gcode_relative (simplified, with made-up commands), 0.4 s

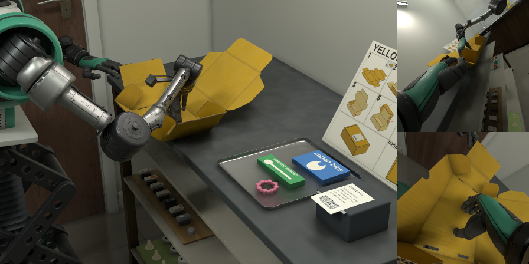R 483 -38 837, 1 -1 -100, 8 100 -1, 54, tips 15 13 125, 21 83 125, 4 80 125, -13 82 122, -28 85 109. L 380 267 841, 25 -50 -83, -36 75 -56, 38, tips 54 -90 72, 26 -138 103, 4 -148 106, -17 -140 103, -37 -122 88. Base. Camera -190 -1657 1679, 37 81 -45, 90 -44 -3

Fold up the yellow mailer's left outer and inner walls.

T1 G91 G1 X0.0 Y0.0 Z0.0 A0.0 B0.0 C0.0 S53.6
T2 G91 G1 X16.7 Y-37.8 Z32.3 A2.6 B1.5 C-13.4 S37.1
T2 M100 (thumb) 2.0 -0.1 0.0
T2 M100 (middle) 1.8 6.3 8.0
